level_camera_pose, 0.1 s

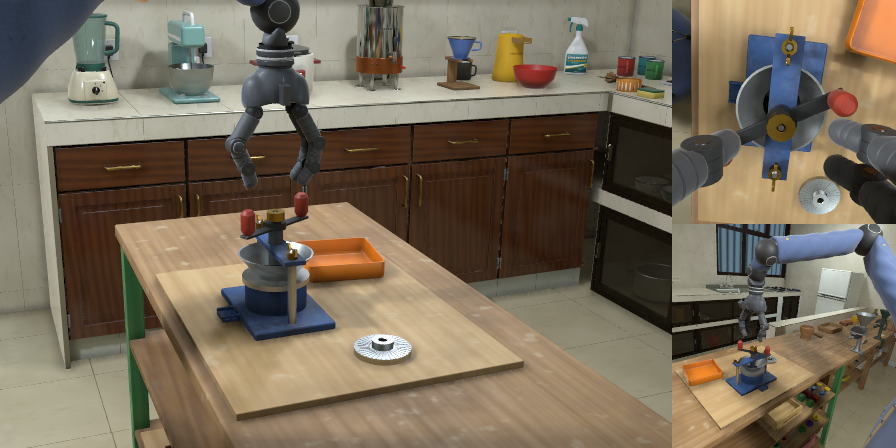R -93 359 1392, 0 100 1, 90 -1 43, 65, tips 0 -44 177, 15 43 178, -15 43 178. Base. Camera 616, 1 30 95, 100 -2 0
R477590598500600501590499543065t500500500i500500500m500500500 B500500500

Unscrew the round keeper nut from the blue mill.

R476595597500600501590500543041t500513500i500488500m500488500
